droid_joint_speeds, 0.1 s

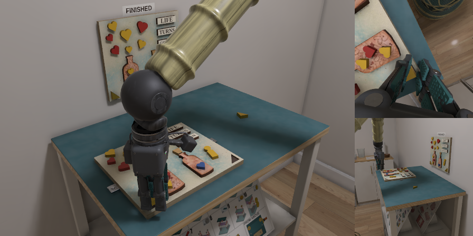R joints 136 -10 60 101 -42 -54 44, 518 297 45, 0 -1 -100, -61 79 -1, 19. Torso joints 461. Base. Camera 157 582 477, 63 -62 -47, -71 -70 -2

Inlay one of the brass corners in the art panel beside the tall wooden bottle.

[-0.02, -0.03, -0.03, 0.00, -0.01, 0.04, 0.00, 0.89, 0.000, 0.000, 0.000, 0.00]
